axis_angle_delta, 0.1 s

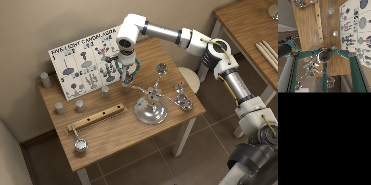R 675 -149 270, 1 1 -100, 56 -83 0, 40, tips 0 -25 198, 22 13 199, -25 15 199. Base. Camera 100 443 1552, 32 -39 -86, -73 -69 4

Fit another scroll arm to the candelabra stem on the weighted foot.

position: 0.2 -0.8 -0.9; rotation: -0.01 0.02 1.00 13.8; gripper: 2.6; thumb: 0.0 2.0 -0.6; index: -2.4 -1.5 -0.9; middle: 2.9 -1.8 -1.1
base: 0.0 0.0 0.0
